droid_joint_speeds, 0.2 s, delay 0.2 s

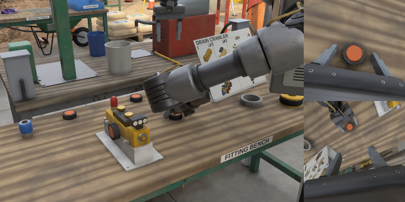R joints 126 19 -114 107 -69 29 55, 498 -152 1153, 0 0 -100, 87 50 0, 68. L joints 64 4 -109 100 -22 -56 -76, 456 -125 844, 51 -50 -71, -70 -72 0, 88. Torso joints 796. Base. Camera 207 1019 1448, 27 -87 -42, -96 -29 -1

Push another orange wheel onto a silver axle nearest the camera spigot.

[0.00, 0.00, 0.00, 0.00, 0.00, 0.00, 0.00, 0.39, 0.00, 0.00, 0.00, -0.01, 0.01, 0.01, -0.01, 0.20, 0.000, 0.000, 0.000, 0.00]
